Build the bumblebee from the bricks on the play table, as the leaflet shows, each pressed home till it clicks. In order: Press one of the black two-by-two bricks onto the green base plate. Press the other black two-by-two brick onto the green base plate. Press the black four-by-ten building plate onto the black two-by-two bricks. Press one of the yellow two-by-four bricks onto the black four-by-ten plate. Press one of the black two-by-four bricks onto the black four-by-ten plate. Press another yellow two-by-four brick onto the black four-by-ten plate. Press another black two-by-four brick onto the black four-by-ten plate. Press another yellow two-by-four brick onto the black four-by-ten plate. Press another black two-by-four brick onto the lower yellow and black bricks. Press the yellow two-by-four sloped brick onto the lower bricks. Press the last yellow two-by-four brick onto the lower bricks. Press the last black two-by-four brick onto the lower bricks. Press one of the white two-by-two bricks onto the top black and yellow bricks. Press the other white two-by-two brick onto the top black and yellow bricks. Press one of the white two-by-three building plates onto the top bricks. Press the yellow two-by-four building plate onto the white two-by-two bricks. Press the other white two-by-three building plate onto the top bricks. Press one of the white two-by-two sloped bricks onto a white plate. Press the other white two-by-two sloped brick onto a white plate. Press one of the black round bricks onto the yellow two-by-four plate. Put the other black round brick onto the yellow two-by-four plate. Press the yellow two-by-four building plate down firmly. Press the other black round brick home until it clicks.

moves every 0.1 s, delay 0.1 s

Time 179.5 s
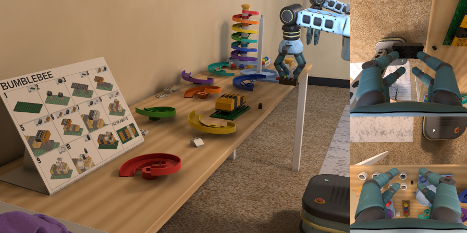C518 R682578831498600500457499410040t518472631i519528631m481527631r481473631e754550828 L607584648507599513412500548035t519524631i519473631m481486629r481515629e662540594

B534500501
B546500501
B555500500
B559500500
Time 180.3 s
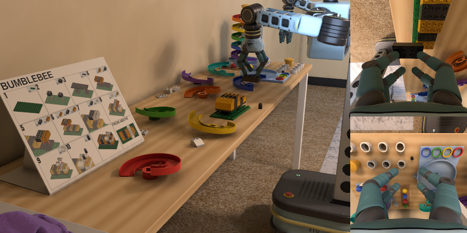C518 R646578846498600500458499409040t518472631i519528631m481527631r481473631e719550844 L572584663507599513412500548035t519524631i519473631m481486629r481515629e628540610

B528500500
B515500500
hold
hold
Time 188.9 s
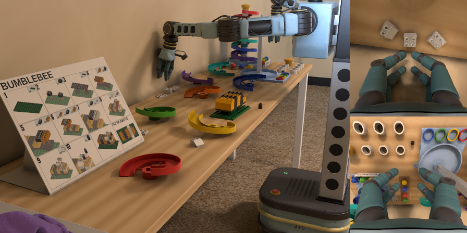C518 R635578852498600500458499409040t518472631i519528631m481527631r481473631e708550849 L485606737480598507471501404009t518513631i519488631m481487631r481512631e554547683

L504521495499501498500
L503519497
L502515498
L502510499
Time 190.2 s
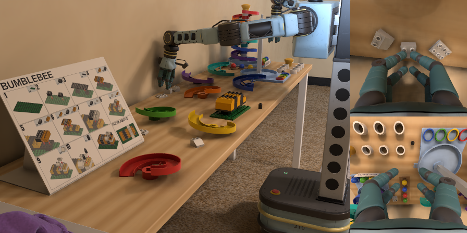C518 R635578852498600500458499409040t518472631i519528631m481527631r481473631e708550849 L487616736482598506470500405006t518510632i519489631m481492631r481508631e554551683

Lt500490495i500514494m500512494r500489494
Lt500486492i500521489m500518489r500482489
Lt500485492i500522488m500518489r500482489
Li500522489
Lr500483490
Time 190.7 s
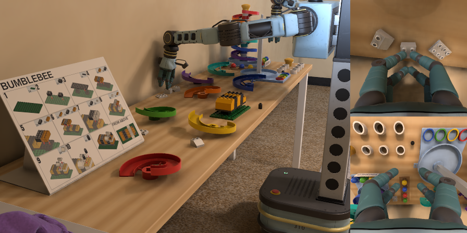C518 R635578852498600500458499409040t518472631i519528631m481527631r481473631e708550849 L487616736482598506470500405005t518510631i519489631m481495630r481505630e554551683

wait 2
L501495499
L501487499500501500500
L501474498500502500500t500487494i500519491m500514492r500486492
L504465496500504500500t500492496i500513494m500508496r500492496
L513459489500509500500t500493497i500511495m500506497r500494497
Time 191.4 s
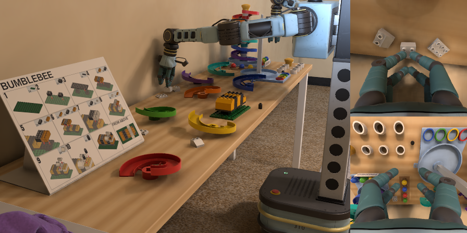C518 R635578852498600500458499409040t518472631i519528631m481527631r481473631e708550849 L487612736482598506469500405005t518509631i519488631m481495630r481505630e554550682

L523458480500516500500t500492497i500512495m500508497r500492497
L536463469500525499500t500491496i500514494m500510495r500490495
L546469461499533498500t500489495i500516492m500512494r500488494
L552476456499539498500t500488495i500518492m500514493r500486493
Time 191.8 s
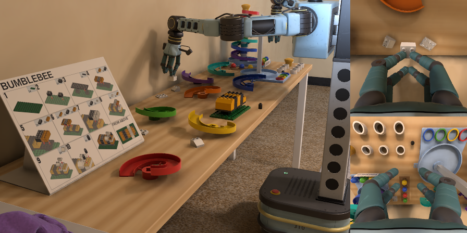C518 R635578852498600500458499409040t518472631i519528631m481527631r481473631e708550849 L494598730483598509453500412005t518509631i519488631m481494630r481506630e555544669

L555480455499542498500t500487494i500520490m500516492r500484492
L556484454499542498500t500486493i500522489m500518490r500483490
L556486454499542498500
L556488454499542498500
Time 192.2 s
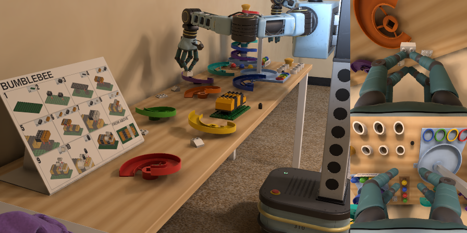C518 R635578852498600500458499409040t518472631i519528631m481527631r481473631e708550849 L513590715489598515417499444005t518509631i519488631m481494630r481505630e565542646

L556489454499543498500
L557490454498543499500
L556491454498543499500
L556494454498541499500
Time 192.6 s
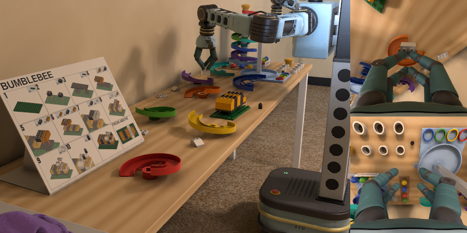C518 R635578852498600500458499409040t518472631i519528631m481527631r481473631e708550849 L533586699498599517400499492005t518509631i519488631m481494630r481505630e580541630

L555497455499538499500e554498471
L551505459499530499500e555500477
L543512466499522498500e550502482
L530522477499513498500e535501490
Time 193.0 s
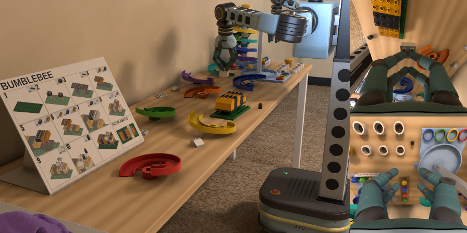C518 R635578852498600500458499409040t518472631i519528631m481527631r481473631e707550849 L552585684504599514407498538005t518509631i519488631m481494630r481505630e600540619

L517527487500507499500e522500495
L507526495500503499500e510500497
L502520498
hold
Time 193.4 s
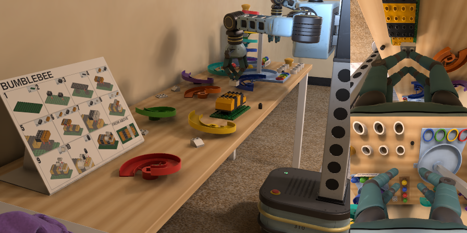C518 R635578852498600500458499409040t518472631i519528631m481527631r481473631e707550849 L560593678507599513413500549005t518509631i519488631m481494630r481505630e610540616

Lt500488494i500520490m500515492r500486492
Lt500492496i500513494m500509495r500492496
L500500500t500493497i500511495m500507497r500494497
hold
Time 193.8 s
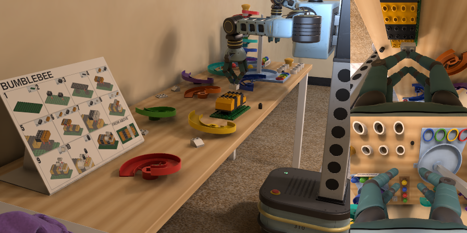C518 R635578852498600500458499409040t518472631i519528631m481527631r481473631e707550849 L560596678507599513413500549005t518509631i519488631m481494630r481505630e610540616

Lm500507497
L501500499
hold
hold
hold
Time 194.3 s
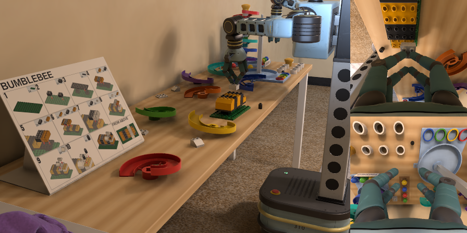C518 R635578852498600500458499409040t518472631i519528631m481527631r481473631e707550849 L560596678507599513413500549005t518509631i519488631m481494630r481506630e610540616

hold
hold
L500499500
L500499501
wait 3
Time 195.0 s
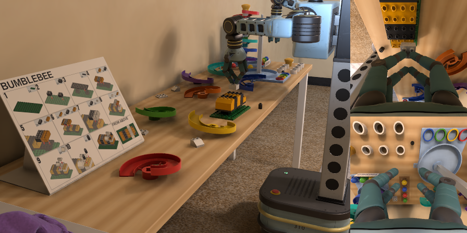C518 R635578852498600500458499409040t518472631i519528631m481527631r481473631e707550849 L560596678507599513413500549005t518509631i519488631m481494630r481506630e610540616

L500503500500500499500
L500506500500499498500
L500509499500499497500
L500511499
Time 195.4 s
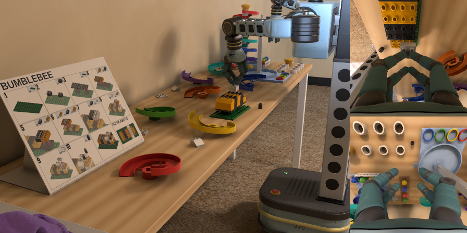C518 R635578852498600500458499409040t518472631i519528631m481527631r481473631e707550849 L560597678509599513412502548005t518509631i519488631m481494630r481506630e609540616

L500511498
L499510497
L499508498
L500506499
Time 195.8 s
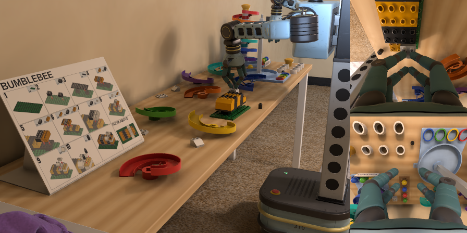C518 R635578852498600500458499409040t518472631i519528631m481527631r481473631e707550849 L560601677510599513412503548005t518509631i519488631m481494630r481506630e608539617

L501505499
L501505499
L501507499t500492497i500513495m500509496r500491496
L501508500t500490496i500515494m500511495r500489495
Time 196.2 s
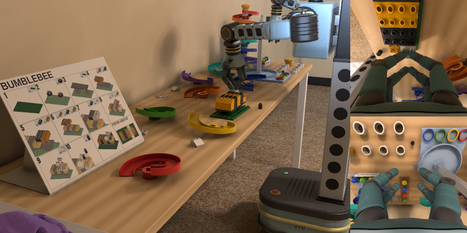C518 R635578852498600500458499409040t518472631i519528631m481527631r481473631e707550849 L560602677510599513412502548005t518509631i519488631m481494630r481506630e608539617

L501510499t500489495i500517492m500513493r500487493
L501511499t500488494i500519491m500515492r500485492
L501511499t500486494i500522490m500517491r500483491
Li500522490
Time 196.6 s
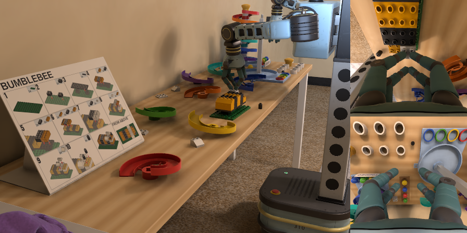C518 R636578852498600500458499409040t518472631i519528631m481527631r481473631e707550849 L560602677509599512412502548005t518509630i519488630m481494630r481505630e608539617

Lm500517490
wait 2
L501508499
L501505499
L501502499
L501500499
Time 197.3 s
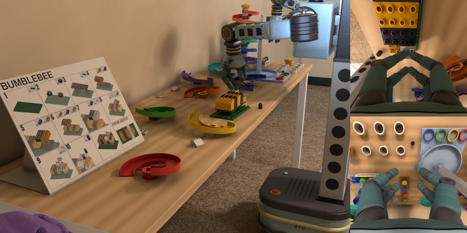C518 R635578852498600500458499409040t518472631i519528631m481527631r481473631e707550849 L560602677509599512412502548005t518509630i519488631m481495630r481505630e608539617

L501499500
hold
hold
Lt500490496i500517493m500511495r500489495
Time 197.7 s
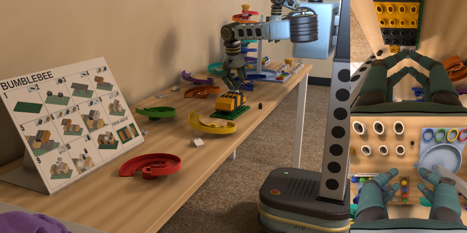C518 R635578852498600500458499409040t518472631i519528631m481527631r481473631e707550849 L560602677510599513412503548005t518509631i519488631m481495630r481505630e608539617

Lt500493497i500511495m500506497r500494497
hold
Li500511496
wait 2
L501499500
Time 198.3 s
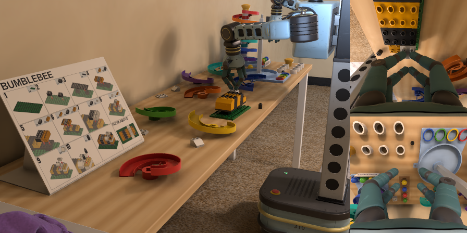C518 R635578852498600500458499409040t518472631i519528631m481527631r481473631e707550849 L560602677510599513412503548005t518509631i519488631m481494630r481506630e608539617

L501498500
L501498500500501500500
L501499500500502500500
hold
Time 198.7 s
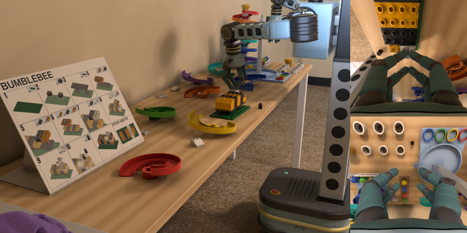C518 R635578852498600500458499409040t518472631i519528631m481527631r481473631e707550849 L560602677510599513412503548005t518509631i519488632m481494630r481506630e608539617

L501502499
L501503499
L501505499
L501506499t501492497i500514494m500509496r500491496
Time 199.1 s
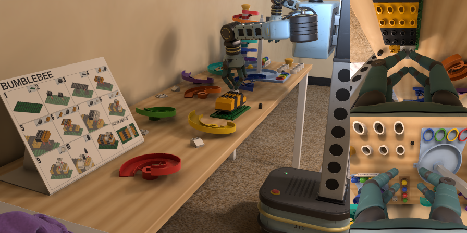C518 R635578852498600500458499409040t518472631i519528631m481527631r481473631e707550849 L560602678510599513413503550005t518509631i519487632m481494630r481506630e608539617

L501507499t500491496i500516493m500511495r500489495
L501509499t500490496i500518492m500513494r500487494
L501509499t500488494i500520490m500515492r500485492
L501508498t500487494i500522489m500517491r500484491
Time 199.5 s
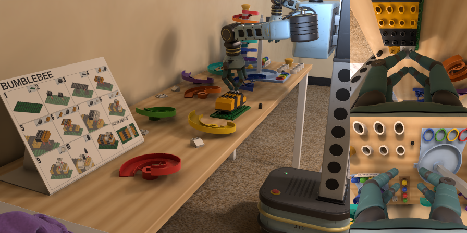C518 R635578852498600500458499409040t518472631i519528631m481527631r481473631e707550849 L560603678510599512413503549005t518509631i519488632m481494630r481505630e607539617

Lt500486493i500523488m500518490r500483490
Li500523489
Lr500483491
hold
L500507498
L500503499
L500499499t500486494i500522489m500517491
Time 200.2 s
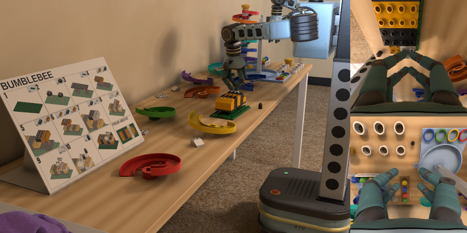C518 R635578852498600500458499409040t518472631i519528631m481527631r481473631e707550849 L560603678510599512413502549005t518509630i519488631m481494630r481505630e607539617

L500498499t500490496i500517492m500511494r500489494
Lt500499499i500506497m500500499r500500499
Lt500505500i500499499m500492501r500508501
Lt500506500i500498500m500492501r500509501
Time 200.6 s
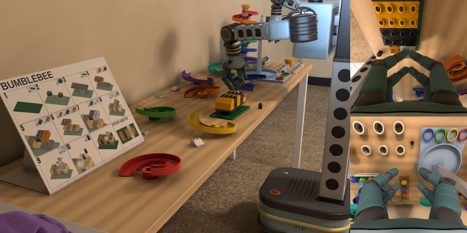C518 R635578851498600500458499409040t518472631i519528631m481527631r481473631e707550849 L560603677511599513413503549005t519510631i519488631m481493630r481506630e607539617

Lt500505501i500496500
L501499499t500502501i500498501
L501493499
L500485500
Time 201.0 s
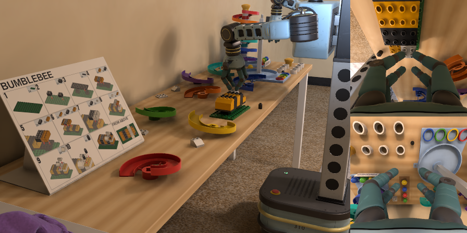C518 R635578852498600500458499409040t518472631i519528631m481527631r481473631e707550849 L560603677511599513413503550013t519515631i519486631m481486631r481514631e608539617

L499476502501499500500e500503500
L498470506502496499500t500499499i500501499e496505501
L492470519504491498500t500495498i500507497m500506498r500495498
L484474533506485497500t500498500i500502500m500502500r500498500
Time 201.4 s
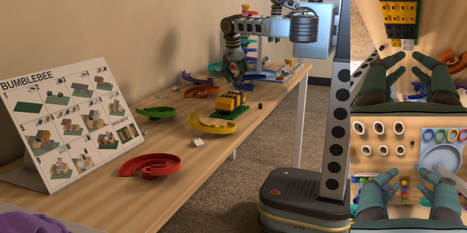C518 R635578852498600500458499409040t518472631i519528631m481527631r481473631e707550849 L559594679510598514412502547012t519514631i519486631m481486631r481514631e608540617

L477483548509478496500t500496499i500506498m500506498r500494498
L472492557512473497500t500492497i500512495m500512495r500488495
L471499562514471498500t500501501i500498501m500498501r500501501
L470503564515470499500
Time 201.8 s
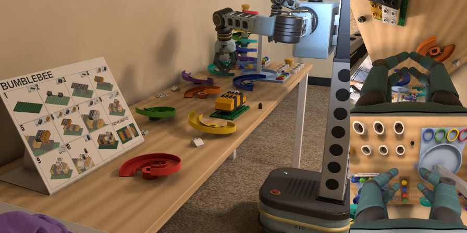C518 R635578852498600500458499409040t518472631i519528631m481527631r481473631e707550849 L550588696509596528402502522000t519508629i519494628m481494628r481507628e595540621

L471505564515470501500
L472506562514470502500m500497501
L474506558513473503500
L477505552511477503500
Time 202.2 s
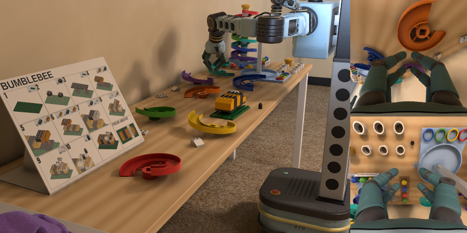C518 R635578852498600500458499409040t518472631i519528631m481527631r481473631e707550849 L539590719495590544401501486008t519512631i519488631m481488631r481512631e582541628

L481504544508484503500
L485503535506490503500
L488503526e483500518
L492503517502497501500
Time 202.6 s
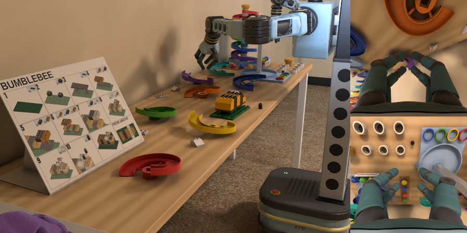C518 R635578852498600500458499409040t518472631i519528631m481527631r481473631e708550849 L532591734484585550405501468008t519512631i519488631m481488631r481512631e572543636

L495501509
hold
hold
hold
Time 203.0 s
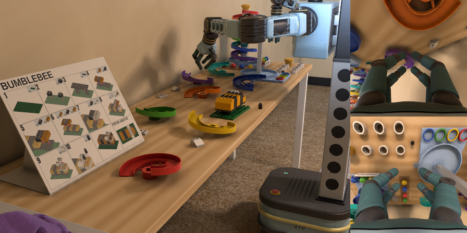C518 R635578852498600500458499409040t518472631i519528631m481527631r481473631e708550849 L530592738483585550406501466008t519512631i519488631m481488631r481512631e569543640

hold
B501498494
B504495483
B507492471
B509489460
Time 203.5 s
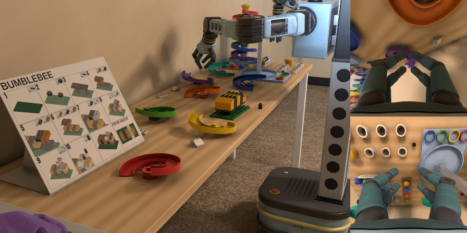C518 R639578854498600500455499411040t518472631i519528631m481527631r481473631e710550849 L530592743484584551405501469008t519512631i519488631m481488631r481512631e567543643

B512486450
B514483441
B515481434
B516479428
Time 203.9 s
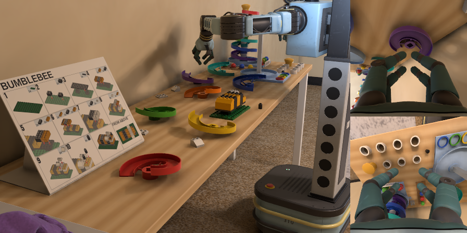C518 R653578863498600500443499418040t518472631i519528631m481527631r481473631e725550849 L531592768491585553402501482008t519512631i519488631m481488631r481512631e554543665

L502499500 B517478424
B517477421
B517477421
B517477422
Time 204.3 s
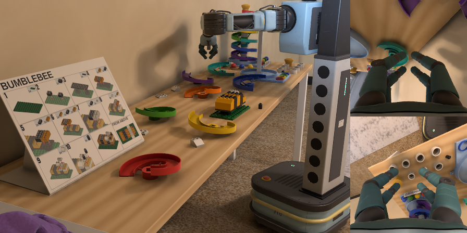C518 R685578874498600501424499435040t518472631i519528631m481527631r481473631e748550843 L543592813505585553400501507008t519512631i519488631m481488631r481512631e540543702

B517479426
B516480432
B514482439
B512485447
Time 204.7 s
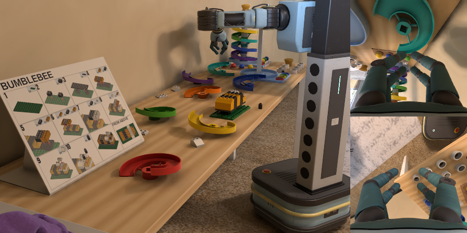C518 R714578878498600501412499452040t518472631i519528631m481527631r481473631e769550833 L562592849516585551404501528008t519512631i519488631m481488631r481512631e535543742

B510488456
B508491467
B505494479
B501497489
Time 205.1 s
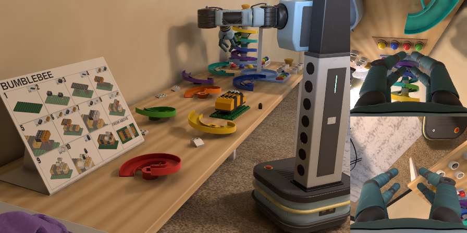C518 R729578876499600502407499463040t518472631i519528631m481527631r481473631e780550825 L574592865522585549408501539008t519512631i519488631m481488631r481512631e536543766

hold
hold
hold
hold
